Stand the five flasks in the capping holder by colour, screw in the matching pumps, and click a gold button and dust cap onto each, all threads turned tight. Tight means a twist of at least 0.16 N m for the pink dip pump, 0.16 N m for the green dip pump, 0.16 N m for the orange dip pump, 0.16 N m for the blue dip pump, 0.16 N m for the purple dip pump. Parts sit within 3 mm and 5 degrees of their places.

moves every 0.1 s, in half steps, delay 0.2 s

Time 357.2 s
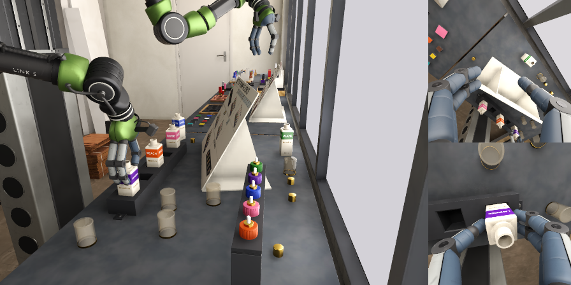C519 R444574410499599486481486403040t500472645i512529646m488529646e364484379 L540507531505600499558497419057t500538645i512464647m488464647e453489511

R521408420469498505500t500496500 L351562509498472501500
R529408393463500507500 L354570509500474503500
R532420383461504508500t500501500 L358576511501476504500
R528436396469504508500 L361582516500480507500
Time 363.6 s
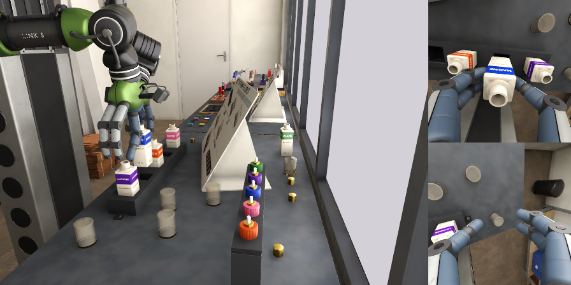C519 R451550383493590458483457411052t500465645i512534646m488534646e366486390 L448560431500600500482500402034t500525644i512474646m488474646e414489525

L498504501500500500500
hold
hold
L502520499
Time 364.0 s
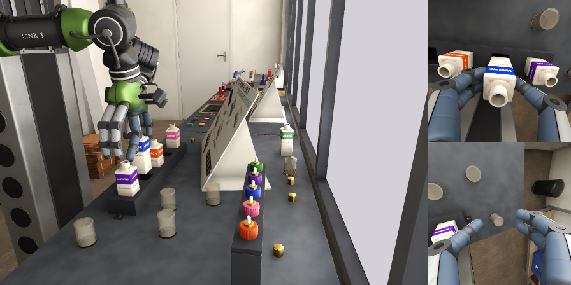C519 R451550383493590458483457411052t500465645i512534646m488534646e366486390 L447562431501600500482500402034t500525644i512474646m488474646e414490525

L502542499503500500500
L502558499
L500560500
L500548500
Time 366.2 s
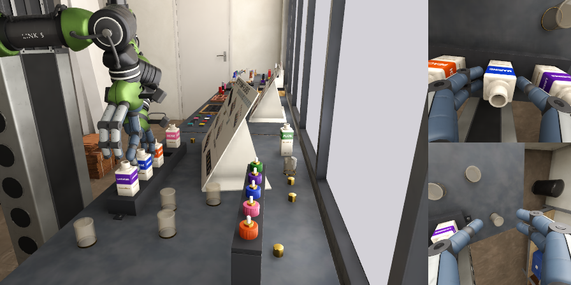C519 R451550383493590458483457411052t500465645i512534646m488534646e366486390 L448575431500600502482502402051t500535645i512466646m488466647e416491521

L504460499
L516426498497498500500t500503500i500497500m500497500
L535396497496498498500
L559376499496496498500t500503500m500497500
L583368502
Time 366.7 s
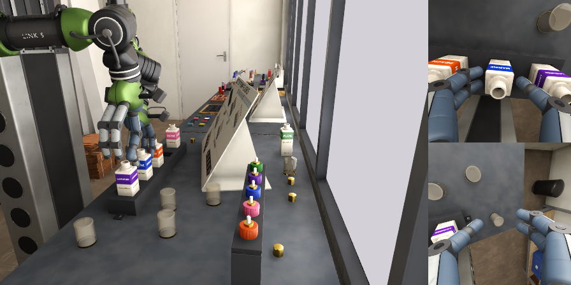C519 R451550383493590458483457411052t500465645i512534646m488534646e366486390 L449567430501600500482500402053t500536645i512465646m488465646e414490523

L602370505498496497500
L617378512
L627388522499498496500
L634398532
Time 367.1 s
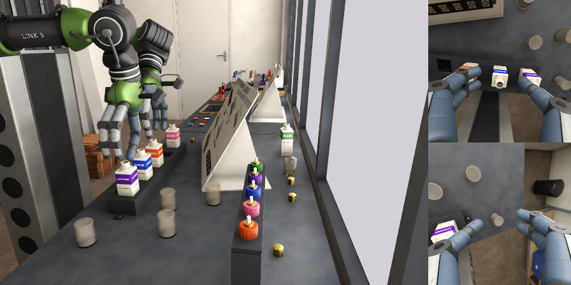C519 R451550383493590458483457411052t500465645i512534646m488534646e366486390 L463546431502600498484498401057t500538645i512464646m488463646e412491516

L638410544500498497500
L640420554502496496500
L641432566
L641442576504496495500
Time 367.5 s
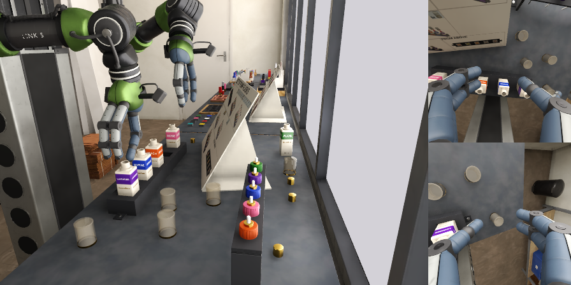C519 R451550383493590458483457411052t500465645i512534646m488534646e366486390 L485529436504600497485498401057t500538645i512464646m488463646e420494503

L639458587
L638472595504498495500
L635488605504498495500
L630504608504496495500
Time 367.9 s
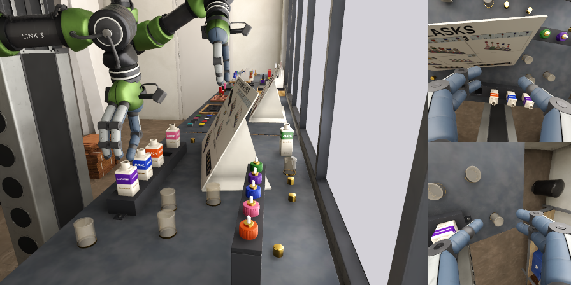C519 R451550383493590458483457411052t500465645i512534646m488534646e366486390 L509520448506600498487499401057t500538645i512464646m488463646e434494496

L625524612504496495500
L618542612504496495500
L611562610503496493500
L605578604501494492500
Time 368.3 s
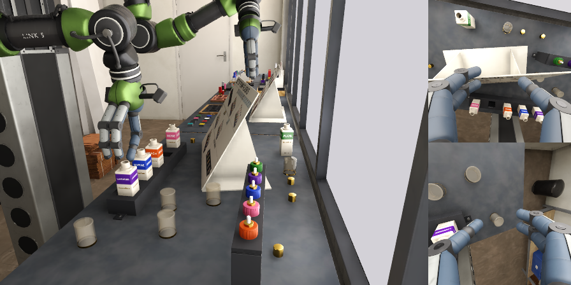C519 R451550383493590458483457411052t500465645i512534646m488534646e366486390 L533522469508600499489500401057t500538645i512464646m488463646e449491496

L598598595501494492500
L592614584500494490500
L579624569500494490500
L565630552499494491500
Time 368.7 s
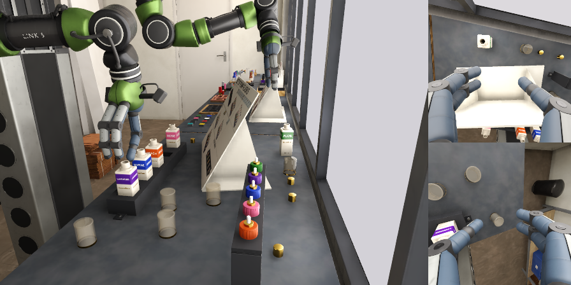C519 R451550383493590458483457411052t500465645i512534646m488534646e366486390 L551537485512599500492501400057t500538645i512464646m488463646e460488500

L546620536499494491500
L527598520
L511568509
L503536500500498497500
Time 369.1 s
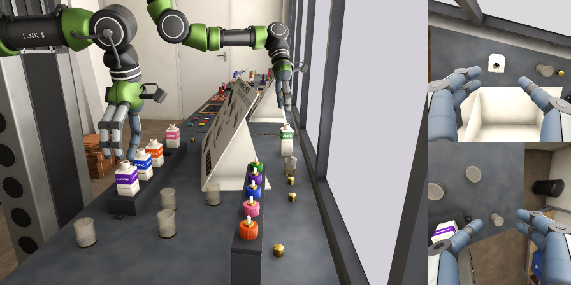C519 R452550383493590458483457411052t500465645i512534646m488534646e366486390 L560555492515599499495500400057t500538645i512464646m488463646e468484503

hold
hold
hold
L497500500
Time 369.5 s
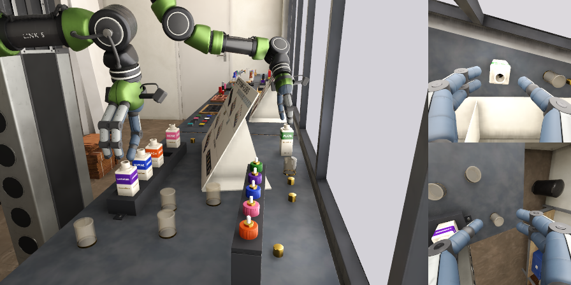C519 R451550383493590458483457411052t500465645i512534646m488534646e366485390 L561561493517599499496500400057t500538645i512464646m488463646e470484503

hold
L497508500
L496526501499500498500
L494544499
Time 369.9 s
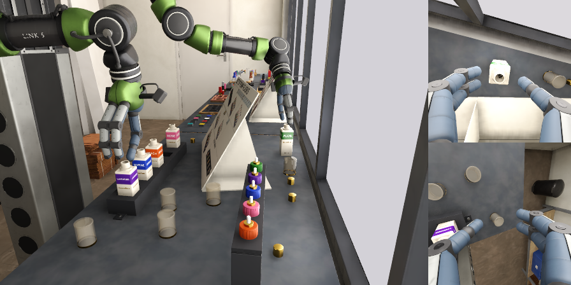C519 R451550383493590458483457411052t500465645i512534646m488534646e366486390 L561562493517599499496500400057t500538645i512464646m488463646e469484503

L496560501
L497560500t500492500i500508500m500508500
L498554501t500488500i500512500m500512500
L497540500t500488500i500512500m500512500
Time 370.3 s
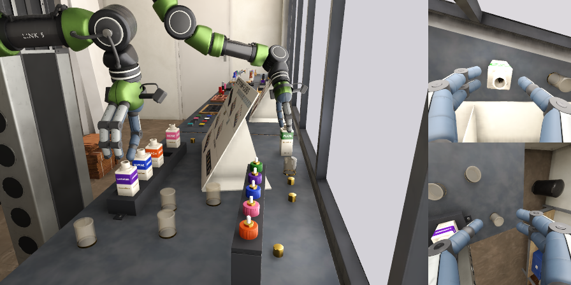C519 R451550383493590458483457411052t500465645i512534646m488534646e366486390 L561571493517598499496499400055t500537646i512465647m488464647e473482503

Lt500497500i500502500m500502500
Lt500493498i500505499m500505499
Lt500486495i500510497m500510497
Lt500483494i500513496m500513496
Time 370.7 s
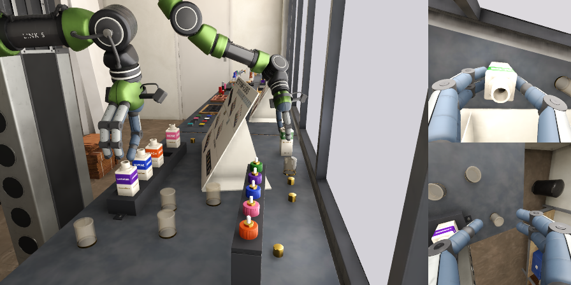C519 R451550383493590458483457411052t500465645i512534646m488534646e366486390 L561576493517598499496499400036t500527645i512473646m488473646e476480504

Lt500485495
Lt500485495i500514496m500514496
hold
hold
L499496498
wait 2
L496468501
L493436500499500498500
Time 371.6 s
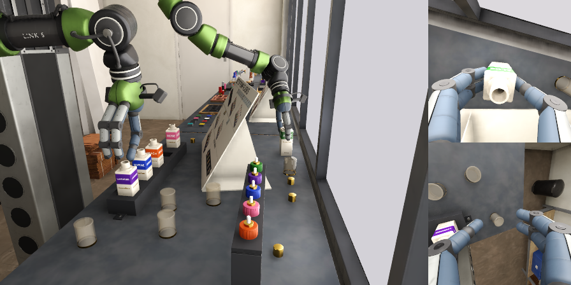C519 R451550383493590458483457411052t500465645i512534646m488534646e366486390 L561576492518598499496499400034t500526644i512474646m488474646e476480504

L483396500498500497500
L472366498496500498500
L459344498496500498500
L449334495494498499500
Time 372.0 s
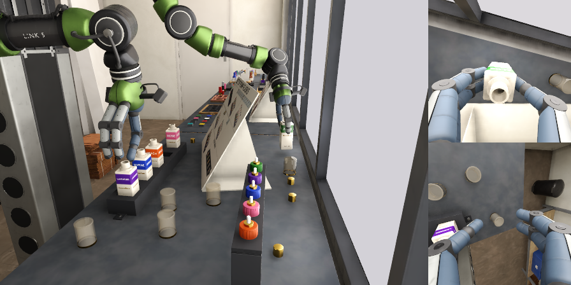C519 R452550383493590458483457411052t500465645i512534646m488534646e366485390 L559562492519598498496498400034t500526644i512474646m488474646e466485503

L441332493496498498500
L433334489496498498500
L425338485496500498500
L418344478496500498500
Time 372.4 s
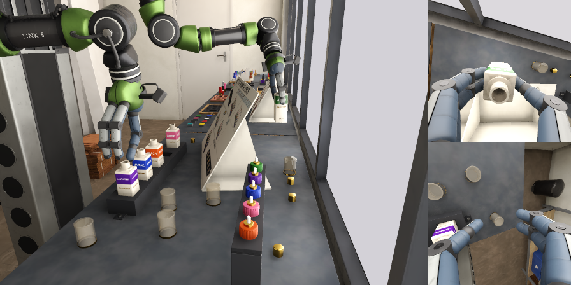C519 R451550383493590458483457411052t500465645i512534646m488534646e366486390 L550534491521598495497496400034t500526644i512474646m488474646e454490502

L406352472
L391366462
L373394454500502500500
L357428445502504499500
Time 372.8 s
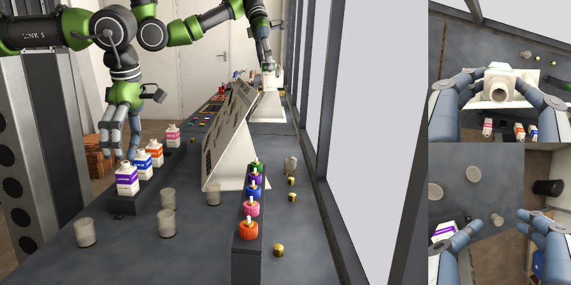C519 R451550383493590458483457411052t500465645i512534646m488534646e366486390 L536509487522597494497495400034t500526644i512474646m488474646e446492501

L345478446
L342522449503504500500
L345562459504506502500
L351586467504506502500
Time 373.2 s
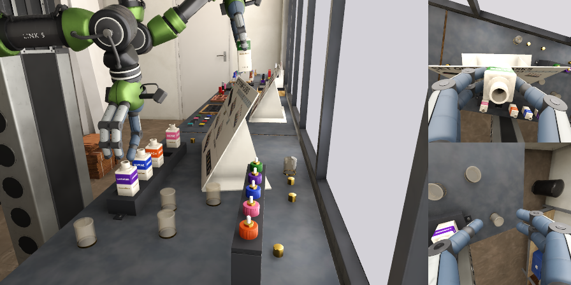C519 R451550383493590458483457411052t500465645i512534646m488534646e366486390 L515502479523597495495496400034t500526644i512474646m488474646e426494499

L358602477504508502500
L363612485502508503500
L371618492502508503500
L376624496502508503500
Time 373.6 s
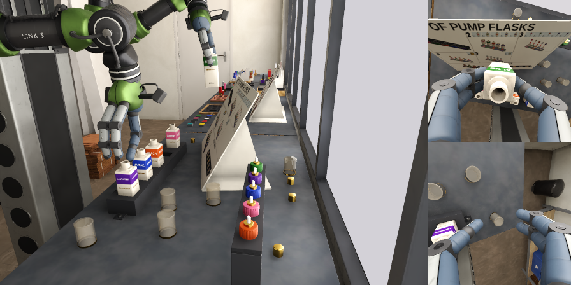C519 R451550383493590458483457411052t500465645i512534646m488534646e366486390 L490516474522597497492498400034t500526644i512474646m488474646e394488502

L381630499504508502500
L388634502504508502500
L402636504502508503500
L419632507502508503500
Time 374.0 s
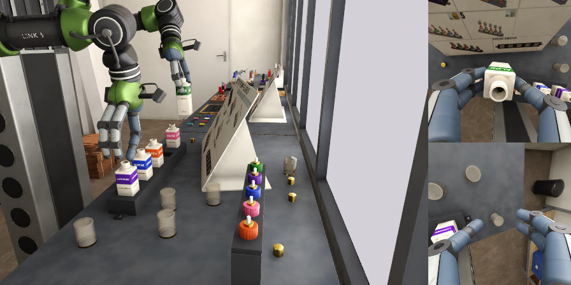C519 R451550383493590458483457411052t500465645i512534646m488534646e366486390 L467540473520598498486500401034t500526644i512474646m488474646e374478510

L445612505502508503500
L468586503
L487550502
L496524501
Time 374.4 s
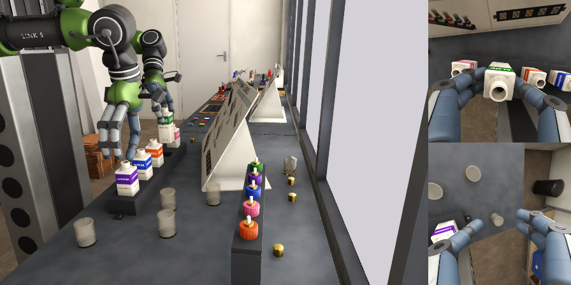C519 R451550383493590458483457411052t500465645i512534646m488534646e366486390 L456560474518598498482502402034t500526644i512474646m488474646e371475514

hold
hold
hold
L500498500
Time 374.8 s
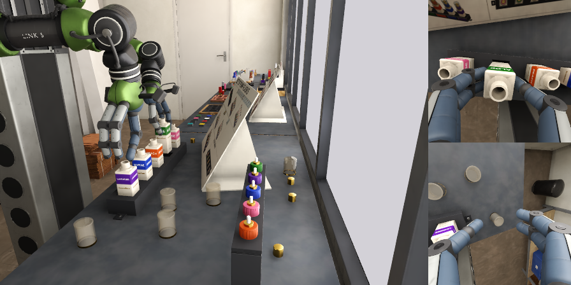C519 R451550383493590458483457411052t500465645i512534646m488534646e366486390 L455563474518598498482502402034t500526644i512474646m488474646e372475514

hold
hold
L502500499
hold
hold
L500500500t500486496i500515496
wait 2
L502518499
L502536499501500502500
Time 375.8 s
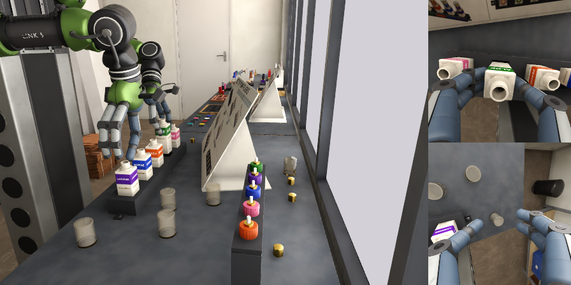C519 R451550383493590458483457411052t500465645i512534646m488534646e366486390 L456563474518598498482502402034t500526644i512474646m488474646e372475514

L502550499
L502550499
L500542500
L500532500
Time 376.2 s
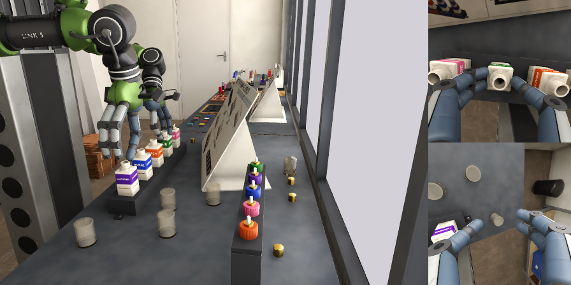C519 R451550383493590458483457411052t500465645i512534646m488534646e366486390 L456570474518598499482502402034t500526645i512475646m488474646e375477514

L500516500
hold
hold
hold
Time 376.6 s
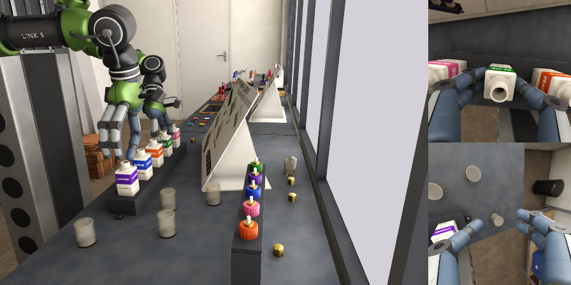C519 R451550383493590458483457411052t500465645i512534646m488534646e366486390 L456574474518598499482502402034t500526645i512475646m488474646e376478513

L500500500t500488497i500510497m500510497
Lt500496499i500504499m500503499
Lt500501500i500499500m500499500
Lt500502500i500498500m500498500
Lt500503500i500497500m500497500
Lt500504500i500496500m500496500
Lt500506500i500494500m500495500
Lm500496500
hold
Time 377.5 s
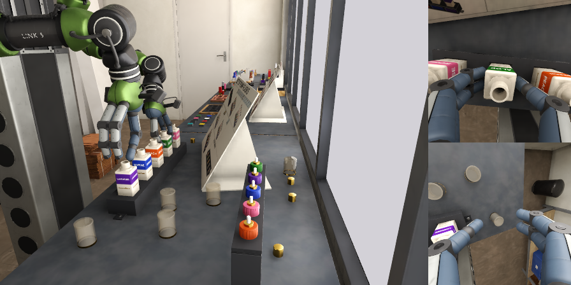C519 R451550383493590458483457411052t500465645i512534646m488534646e366486390 L456574474518598499482502402043t500531645i512470646m488470646e376478513

Lt500501501m500498501
Lt500501501
hold
L500494500
L503476500
L510450497501498502500t500497500i500502501m500503500
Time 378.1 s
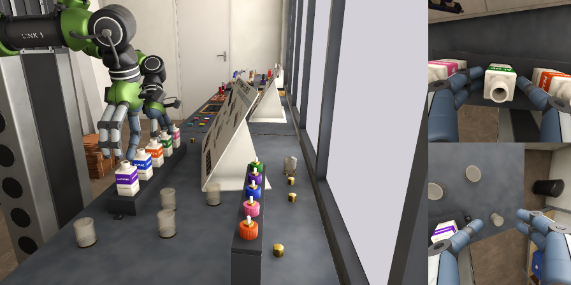C519 R451550383493590458483457411052t500465645i512534646m488534646e366486390 L456574474518598499482502402052t500535646i512467646m488466647e376478513

L531422488505496504500t500495499i500503500m500504499
L555406473506496505500t500497500m500503500
L581410449506492505500t500494499i500505499m500505499
L598426424506490505500t500501500i500501500m500501500
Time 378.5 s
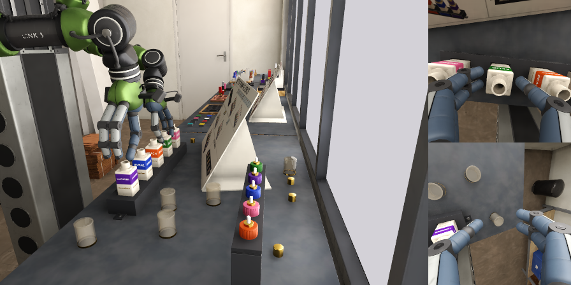C519 R451550383493590458483457411052t500465645i512534646m488534646e366486390 L460563472516599501483504402045t500532645i512469646m488469647e377478516

L603446396505486504500t500501500i500499500m500499500
L599462377505484504500
L588474365502480503500
L580478358500478503500
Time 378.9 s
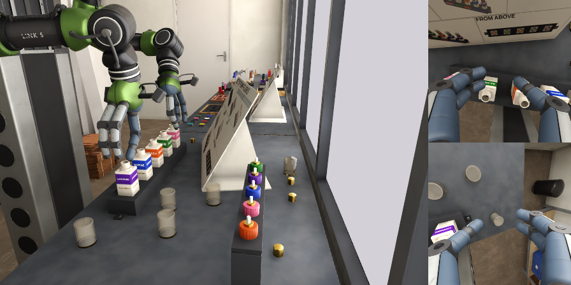C519 R451550383493590458483457411052t500465645i512534646m488534646e366486390 L474554460514599505489506401044t500531645i512470646m488470646e397488516

L573482356500476503500
L571482355497476502500
L573484356496474505500
L580484361496472505500
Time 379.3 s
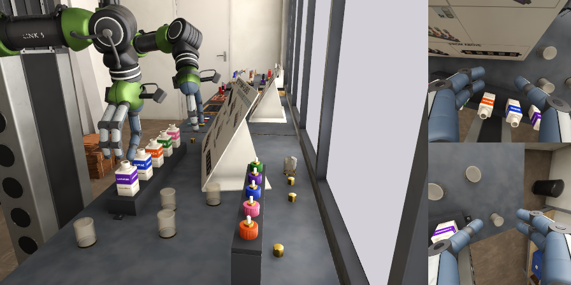C519 R451550383493590458483457411052t500465645i512534646m488534646e366486390 L488550437511599508501508400045t500532645i512469646m488469647e419494505

L594488370496472508500
L605496385496472508500
L614510412495472511500
L611522442497474510500
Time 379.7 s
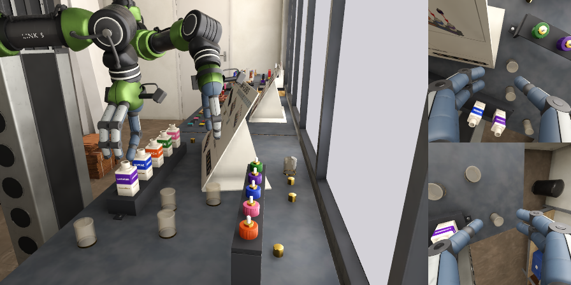C519 R451550383493590458483457411052t500465645i512534646m488534646e366486390 L504548411505600508519507402045t500532645i512469646m488469647e438492486

L588534471497480510500
L557538491497486507500
L528530502
hold
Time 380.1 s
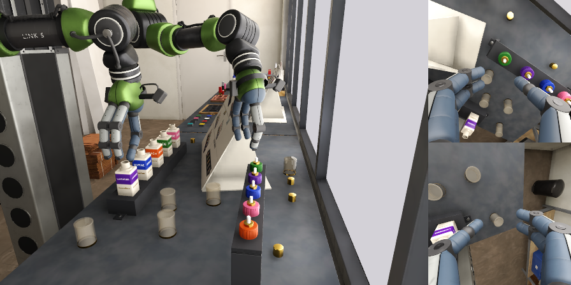C519 R452550383493590458483457411052t500465645i512534646m488534646e366486390 L519552403498600507530507405045t500532645i512469646m488469647e453487474

hold
hold
hold
hold
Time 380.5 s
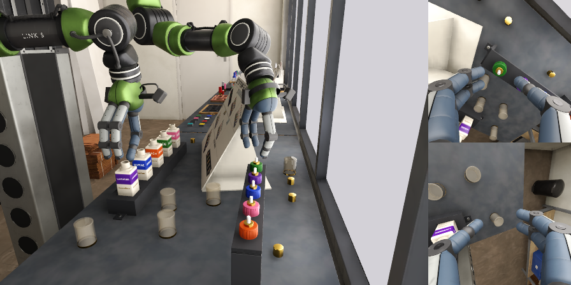C519 R451550383493590458483457411052t500465645i512534646m488534646e366486390 L521555403497600506532507406045t500532645i512469646m488469647e454486474

hold
hold
hold
L497498502
hold
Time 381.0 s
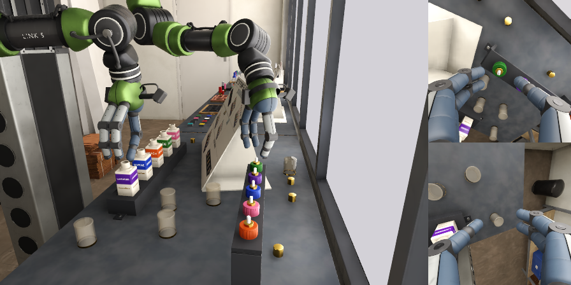C519 R451550383493590458483457411052t500465645i512534646m488534646e366486390 L521555403497600506532507406045t500532645i512469646m488469647e454487474

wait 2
L500524503
L498546504500498500500t500496500i500503500m500504500
L498560504t500488500i500511500m500512500
L497558502m500512500
L498540501t500490500i500511500m500511500
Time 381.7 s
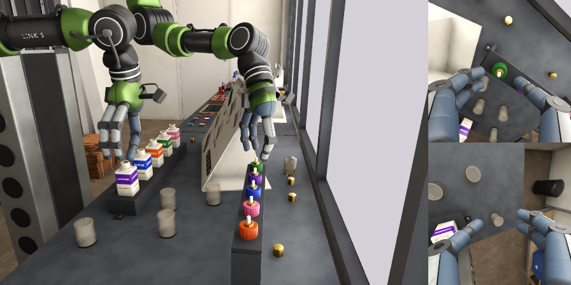C519 R451550383493590458483457411052t500465645i512534646m488534646e366486390 L521561404497600507533507406038t500527645i512472646m488473647e455486473

Lt500497499i500502500m500503499
Lt500493497i500505498m500506498
Lt500488495i500509497m500509496
Lm500510497
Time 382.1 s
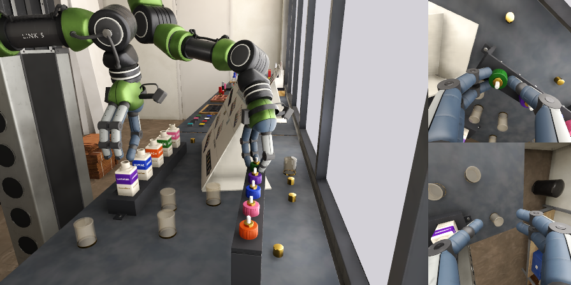C519 R451550383493590458483457411052t500465645i512534646m488534646e366486390 L521566404497600506533507406022t500519645i512479646m488481646e456485472

hold
L498486501i500509497
L498460501
L498428501
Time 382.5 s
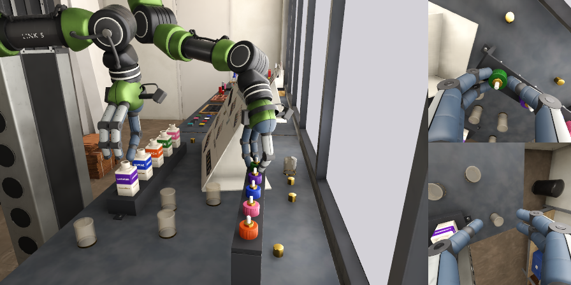C519 R451550383493590458483457411052t500465645i512534646m488534646e366486390 L521566404497600507533507406019t500518644i512481646m488482646e456486472

L497402502
L495390504
L492390506
L473402517
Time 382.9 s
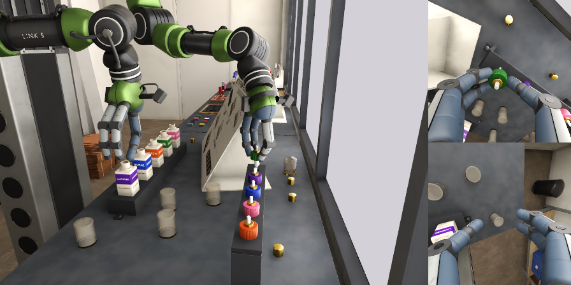C519 R451550383493590458483457411052t500465645i512534646m488534646e366486390 L521555404498600506533507406019t500518644i512481646m488482646e453487475

L444416535502500499500
L413428560
L390436584
L381444601500502500500
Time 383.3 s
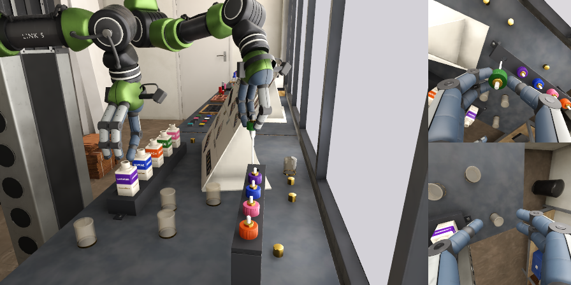C519 R452550383493590458483457411052t500465645i512534646m488534646e366486390 L516539407498600506533506406019t500518644i512481646m488482646e446490480

L379454612
L383466621
L388476628
L390484631
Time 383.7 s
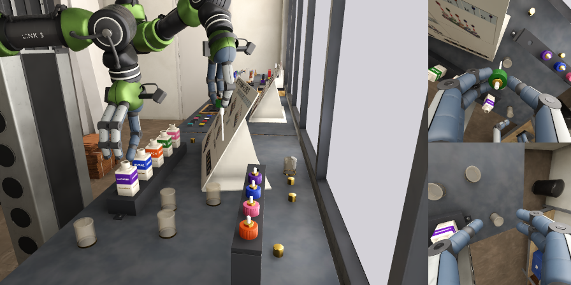C519 R451550383493590458483457411052t500465645i512534646m488534646e366486390 L495529426499600506532506406019t500518644i512481646m488482646e429494497

L391492633502500503500
L392502634
L392512634
L395524628
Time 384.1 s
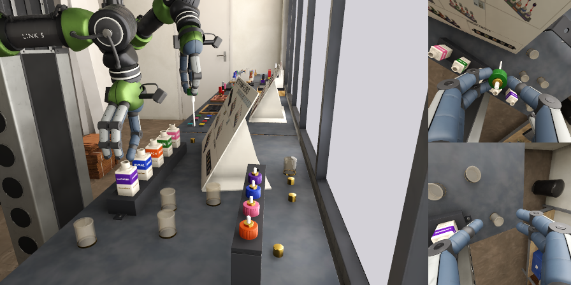C519 R451550383493590458483457411052t500465645i512534646m488534646e366486390 L479527445499600506532506405019t500518644i512481646m488482646e407491514

L402532617
L419538596
L442542569
L463536541
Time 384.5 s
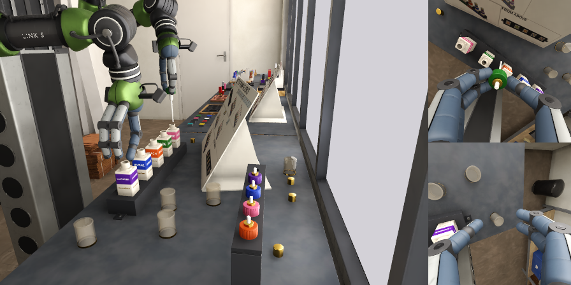C519 R451550383493590458483457411052t500465645i512534646m488534646e366486390 L462531466498600506532506406019t500518644i512481646m488482646e382479525

L482522520
R502500499 L493510507502500499500
hold
L500500500
